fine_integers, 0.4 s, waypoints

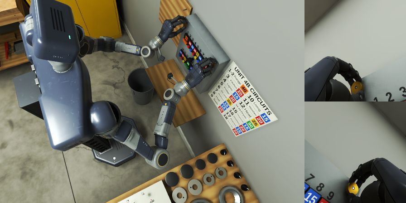R 617 -156 1328, 100 -3 1, 0 13 99, 18, tips 14 34 123, 25 68 125, 6 66 125, -10 40 58, -21 40 53. L 625 114 1328, 100 -2 0, 0 -14 -99, 17, tips 18 -35 123, 24 -66 126, 6 -68 125, -10 -41 58, -22 -41 52. Base. Camera 140 -443 1989, 20 34 -92, 90 -44 3
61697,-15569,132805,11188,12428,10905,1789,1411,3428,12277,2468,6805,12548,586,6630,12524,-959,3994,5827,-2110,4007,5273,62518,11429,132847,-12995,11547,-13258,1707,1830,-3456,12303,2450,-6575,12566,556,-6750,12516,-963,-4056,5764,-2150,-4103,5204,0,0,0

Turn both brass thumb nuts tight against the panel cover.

61735,-15398,132390,13813,10645,13579,323,1676,5387,11568,2184,5109,12048,573,5101,11916,-965,4089,5673,-2072,4011,5203,62586,11492,132352,-10220,13369,-10535,194,1568,-5254,11602,2164,-4750,11971,556,-5212,11931,-970,-4088,5740,-2120,-4131,5189,-3,-10,0
